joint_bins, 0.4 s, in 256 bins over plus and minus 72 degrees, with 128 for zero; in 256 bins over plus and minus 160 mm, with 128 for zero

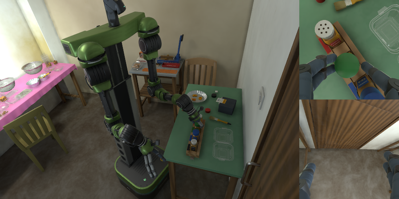R joints 20 0 129 37 -112 51, 524 -300 241, 69 -13 -72, 27 -87 41, 126, tips 0 -75 146, 12 74 147, -12 74 147. L joints -17 -6 116 -16 -72 169, 479 187 110, 6 38 -92, 94 -32 -7, 46, tips 0 32 145, 12 -31 147, -12 -31 146. Torso joints 657. Base. Camera 919 -687 1091, -57 56 -61, 76 64 -11

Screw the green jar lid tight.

128 128 128 128 128 128 255 128 128 128 128 128 128 128 128 128 132 125 131 141 132 110 48 128 125 128 128 129 128 128 131 128 128 128 128 128
